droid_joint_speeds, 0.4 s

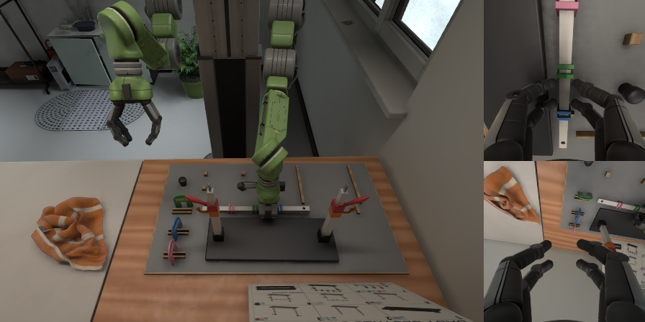R joints -1 -17 55 96 49 -134 -51, 529 -195 335, 47 -1 -88, -16 98 -10, 38, tips 18 -27 147, 18 27 147, -18 27 146, -18 -27 146. L joints -8 12 29 39 27 -96 36, 550 143 38, 1 4 -100, -100 2 -1, 23, tips 19 20 146, 18 -19 146, -18 -19 146, -18 19 146. Torso joints 816. Base. Camera 999 80 786, -66 -2 -75, -2 100 -2

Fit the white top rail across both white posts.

[0.00, 0.00, 0.00, 0.00, 0.00, 0.00, 0.00, 0.70, 0.000, 0.000, 0.000, 0.000, 0.000, 0.000, 0.000, 0.000, 0.000, 0.000, 0.000, 0.000, 0.00, 0.01, -0.01, -0.01, -0.01, 0.01, -0.01, 0.88, 0.000, -0.013, 0.000, 0.000, 0.011, 0.000, 0.000, 0.011, 0.000, 0.000, -0.014, 0.000, 0.000, 0.000, 0.000, 0.000]
